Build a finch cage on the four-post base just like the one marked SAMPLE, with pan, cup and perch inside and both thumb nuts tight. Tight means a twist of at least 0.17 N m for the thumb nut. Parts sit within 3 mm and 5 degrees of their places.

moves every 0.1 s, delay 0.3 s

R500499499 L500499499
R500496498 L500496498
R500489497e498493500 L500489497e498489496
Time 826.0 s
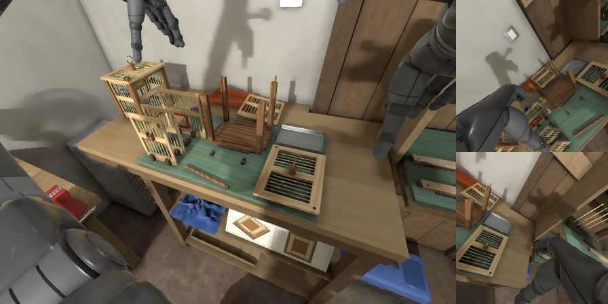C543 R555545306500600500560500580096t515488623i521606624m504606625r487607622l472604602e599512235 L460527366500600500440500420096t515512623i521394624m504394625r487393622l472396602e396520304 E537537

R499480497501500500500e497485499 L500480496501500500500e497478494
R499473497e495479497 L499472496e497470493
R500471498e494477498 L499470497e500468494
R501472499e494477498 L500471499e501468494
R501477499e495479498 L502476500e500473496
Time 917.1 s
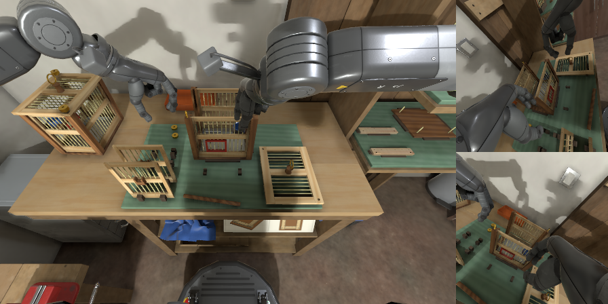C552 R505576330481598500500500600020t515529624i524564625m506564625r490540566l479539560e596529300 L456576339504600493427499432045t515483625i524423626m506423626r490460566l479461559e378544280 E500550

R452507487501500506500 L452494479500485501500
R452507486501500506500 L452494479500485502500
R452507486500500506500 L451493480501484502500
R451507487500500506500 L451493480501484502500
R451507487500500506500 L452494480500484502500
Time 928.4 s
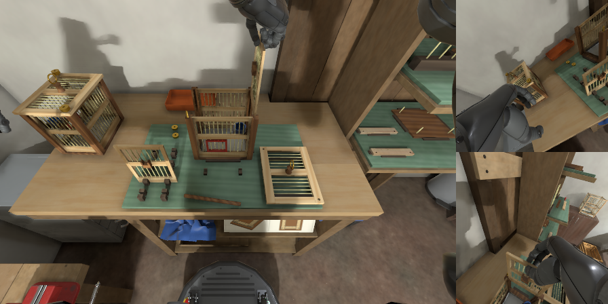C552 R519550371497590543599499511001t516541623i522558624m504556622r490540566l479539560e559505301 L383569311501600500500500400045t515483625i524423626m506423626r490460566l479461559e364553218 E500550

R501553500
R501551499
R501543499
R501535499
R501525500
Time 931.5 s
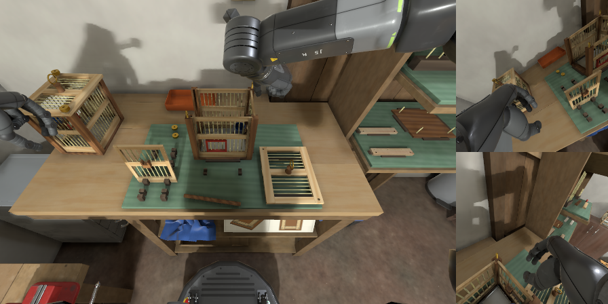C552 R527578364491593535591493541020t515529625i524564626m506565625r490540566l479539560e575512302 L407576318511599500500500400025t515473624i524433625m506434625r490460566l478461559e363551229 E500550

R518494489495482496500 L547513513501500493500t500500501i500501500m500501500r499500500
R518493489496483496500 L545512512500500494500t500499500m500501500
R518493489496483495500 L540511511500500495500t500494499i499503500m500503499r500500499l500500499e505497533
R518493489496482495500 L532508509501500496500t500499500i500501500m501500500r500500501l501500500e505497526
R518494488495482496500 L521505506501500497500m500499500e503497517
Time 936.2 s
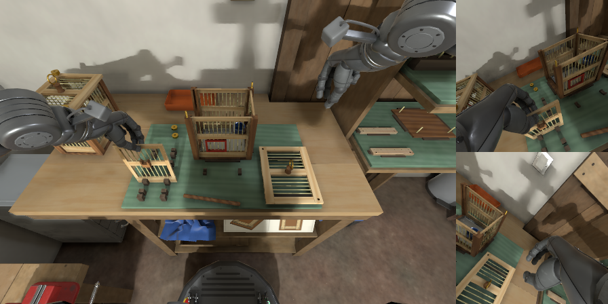C552 R558568343500600500500500600020t515529625i524564626m506565625r490540566l479539560e621517269 L441595328528596500500500400001t516459623i522443623m503443621r490460566l479461559e365551254 E500550

L501447500
L501443500
L501443500
L501443500e507479513
L501442500
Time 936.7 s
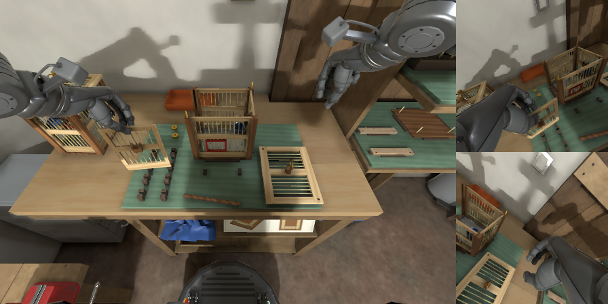C552 R558568343500600500500500600020t515529625i524564626m506565625r490540566l479539560e621517269 L441576328528596500500500400001t517459623i522443623m503444620r490460566l479461559e366547256 E500550

L501443500500499500500
L503445502500497500500
L507454507500491500500
L511465513500486500500
L513481516501482500500
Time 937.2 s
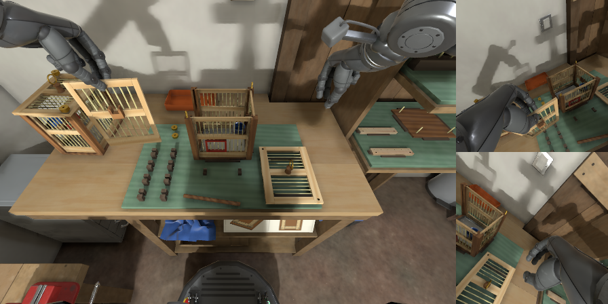C552 R558568343500600500500500600020t515529625i524564626m506565625r490540566l479539560e621517270 L441546329528596501501500400001t517459623i522443623m503444620r490460566l479461559e369538263 E500550

L514492517501481500500
L513498516501481500500e518482517
L513499517501481500500
L513499517501480499500
L513500516501481499500
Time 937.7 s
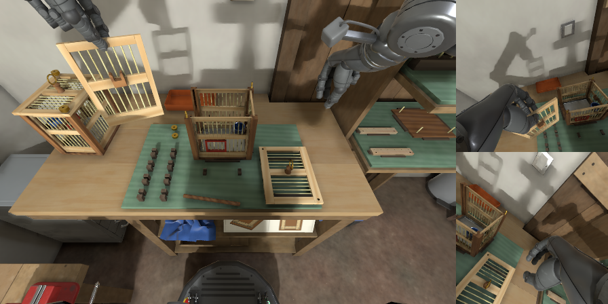C552 R558568343500600500500500600020t515529625i524564626m506565625r490540566l479539560e621517269 L447534336527596509528501404001t517459623i522443623m503445620r490460566l479461559e378527274 E500550

L513500516501481500500
L513499516500481500500
L514499516500481500500e528479513
L514499516501481500500e529472507
L514498516501481500500e531470504
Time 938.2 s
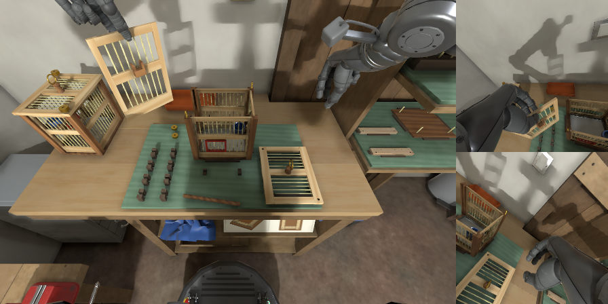C552 R558568343500600500500500600020t515529625i524564626m506565625r490540566l479539560e621517269 L453534346523596518560501420001t517459623i522443623m503445620r490460566l479461559e389519284 E500550

L513498516501481499500e534472504
L513499516501481499500e537474503
L513499516501481500500e540476503
L513499516501481500500e542481505
L513499516501480499500e544486506
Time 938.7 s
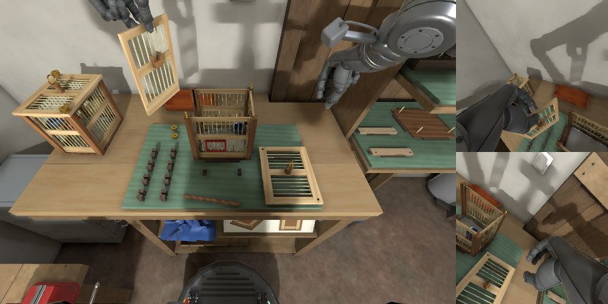C552 R558568343500600500500500600020t515529625i524564626m506565625r490540566l479539560e621517269 L460534355516595526584501445001t517459623i522443623m503445620r490460566l479461559e405506289 E500550

L513499516501481499500e545491507
L512499516501481500500e544498510
L512498516501482500500
L511500514501484499500
L507505510501488499500
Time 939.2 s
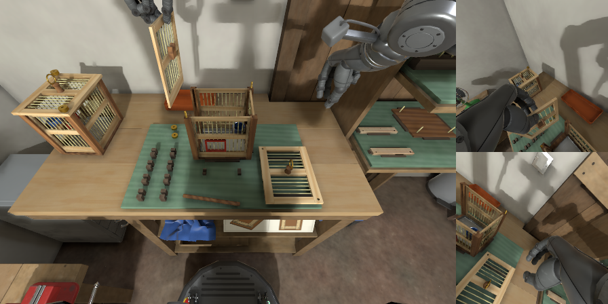C552 R558568343500600500500500600020t515529625i524564626m506565625r490540566l479539560e620517269 L467534364507595531597501477001t517459623i522443623m503445620r490460566l479461559e427496291 E500550

L503510505500493500500
L500507501500497500500
hold
hold
hold
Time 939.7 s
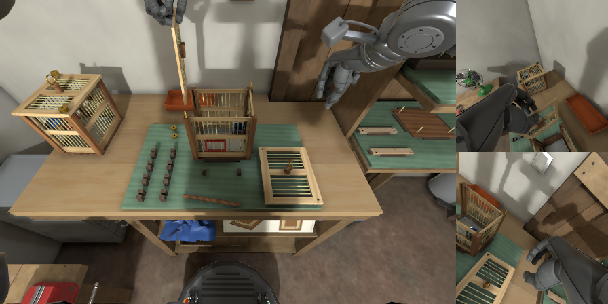C552 R557568343500600500500500600020t515529625i524564626m506565625r490540566l479539560e620517269 L471537370500595532600500499001t517459623i522443623m503445620r490460566l479461559e443501297 E500550

L499499499
hold
L498500499
L497499498
hold
hold
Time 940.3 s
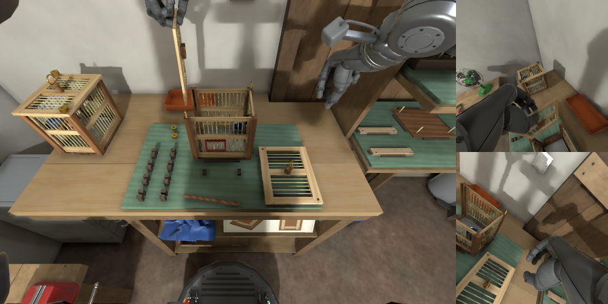C552 R558568343500600500500500600020t515529625i524564626m506565625r490540566l479539560e620517269 L471537370500595532600500499001t517459623i522443623m503445620r490460566l479461559e443501297 E500550

hold
L500503499501503500500
L501507498502506500500
L501510498502507500500
L502510498502507500500
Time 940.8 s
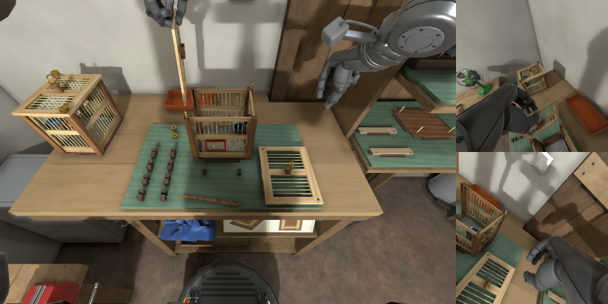C552 R558568343500600500500500600020t515529625i524564626m506565625r490540566l479539560e620517269 L471537370500595532600500499001t517459623i522443623m503445620r490460566l479461559e442501297 E500550

L502511498502506499500
L501511497501505499500
L500510496e495499499
L499507495
R499499499 L500503495
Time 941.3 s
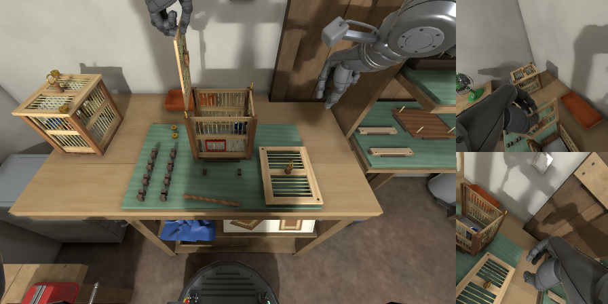C552 R558568343500600500500500600020t515529625i524564626m506565625r490540566l479539560e620517269 L472542370504594535599500488001t517459623i522443623m503445620r490460566l479461559e438501297 E500550

L501500496
L502499497
L502498497
L500498496
L497498495
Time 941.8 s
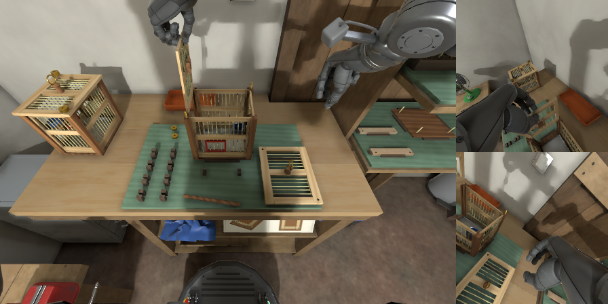C552 R558569343500600500500500600020t515529625i524564626m506565625r490540566l479539560e620517269 L473546369505593535599500486001t517459623i522443623m503445620r490460566l479461559e436501297 E500550

L496499495
hold
hold
hold
hold
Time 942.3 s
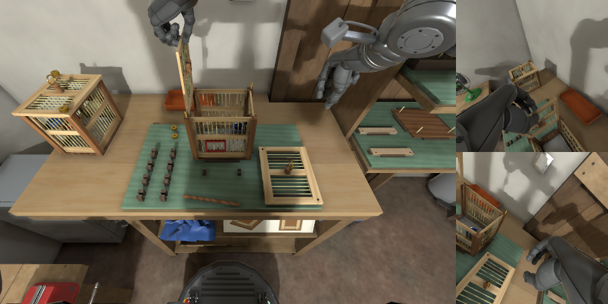C552 R558569343500600500500500600020t515529625i524564626m506565625r490540566l479539560e620517269 L473546367505593535599500486001t517459623i522443623m503445620r490460566l479461559e435501297 E500550

hold
L499500499
hold
L499501499
L499502499
L499502499
hold
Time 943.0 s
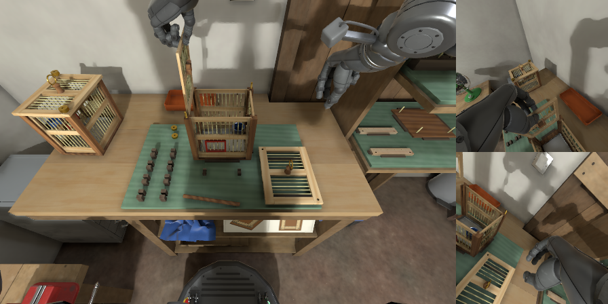C552 R558569343500600500500500600020t515529625i524564626m506565625r490540566l479539560e620517269 L473546367505594535599500486001t517459623i522443623m503445620r490460566l479461559e435501297 E500550

hold
L498499498
hold
L498499499
L496501503498500498500
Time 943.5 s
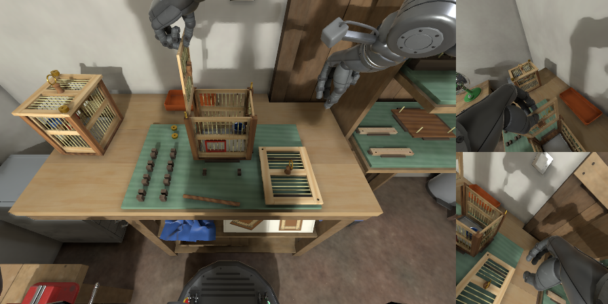C552 R558569343500600500500500600020t515529625i524564626m506565625r490540566l479539560e620517269 L473547367505594535599500486001t517459623i522443623m503445620r490460566l479461559e435501297 E500550

L493505506496500496500
L492514507496500496500
L494525505497500497500
L496536502
L498544499e496515509
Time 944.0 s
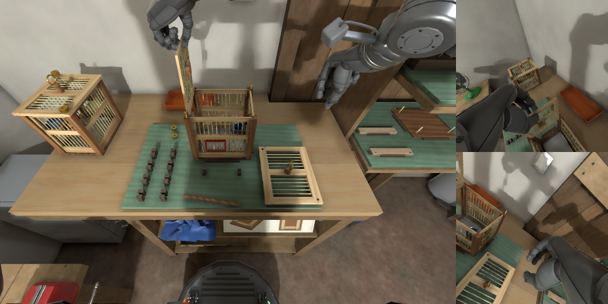C552 R558569343500600500500500600020t515529625i524564626m506565625r490540566l479539560e620517269 L472549369508594532599496486001t517459623i522443623m503445620r490460566l479461559e434503298 E500550

L499548498e498516509
L499547499e499518510
L499547499e500520511
L498544499
L498537499e499523511
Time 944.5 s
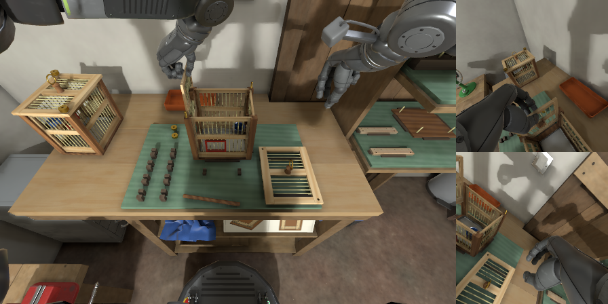C552 R558568343500600500500500600020t515529625i524564626m506565625r490540566l479539560e620517269 L471570370510595530599494486001t517459623i522443623m503445620r490460566l479461559e432510302 E500550

L499527499e495523509
L499519498
L499513498
L499506499
hold
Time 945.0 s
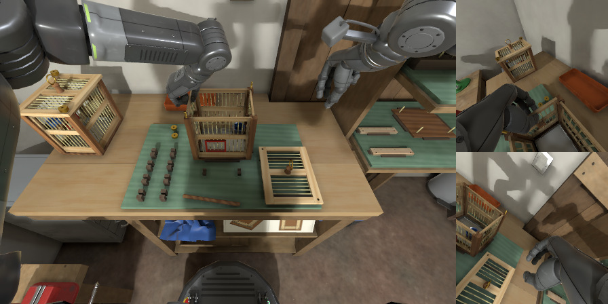C552 R558568343500600500500500600020t515529625i524564626m506565625r490540566l479539560e620517269 L471590370510595530599494486001t517459623i522443623m503445620r490460566l479461559e430521307 E500550

hold
Lt501489496i500506498m501504498
L499498499t500496498i500502499m500501499
L499491499t500501500i500499500m500499500
L499484499t500501500i500499500
L499477499t500501500i500498500m500498500
L499475498t500502500i500498500
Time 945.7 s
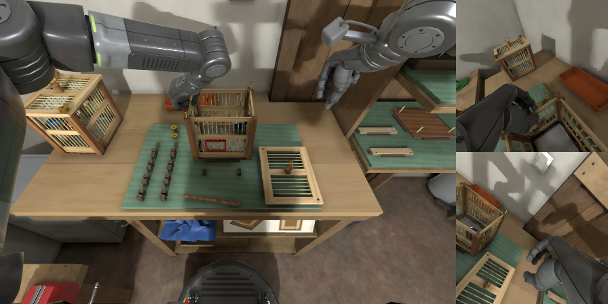C552 R558568343500600500500500600020t515529625i524564626m506565625r490540566l479539560e620517269 L471593370510595530599494486002t517460623i522442623m504444620r490460566l479461559e430524309 E500550

L499477499m499498500
L499484499t499507500i500497501m501496502
L499492499t499507501i501497502m502495504
Lt499506501
Li501499501m502498502
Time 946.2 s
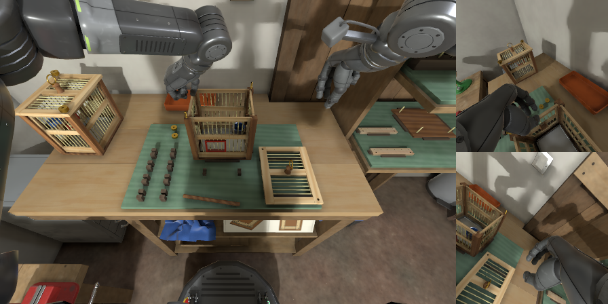C552 R558568343500600500500500600020t515529625i524564626m506565625r490540566l479539560e620517269 L471583370510595530599494486007t517463624i522440623m503442620r490460566l479461559e430519307 E500550

Lm501499501
Ri500501500 Lt499501500m501499501
Rt500496501i500507502m500496498
Rt500483502i498520503m499485486
Rt500469501i497532501m499479468 Li500499500
Rt500465497i494532496m500487460
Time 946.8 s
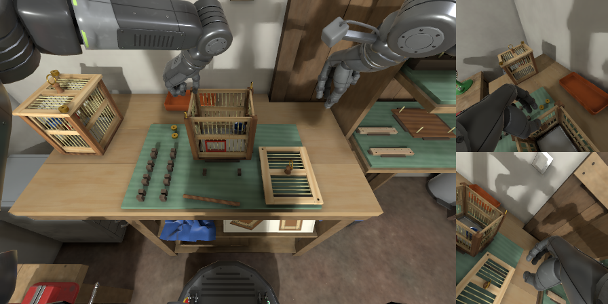C552 R558568343500600500500500600020t515529625i524564626m506565625r490540566l479539560e620517269 L471581370510595530599494486019t516470625i523436625m506436625r490460566l479461559e430519306 E500550

Rt500475496i494521495m501495466
Ri495510497m501500483
Rm501499493
hold
hold
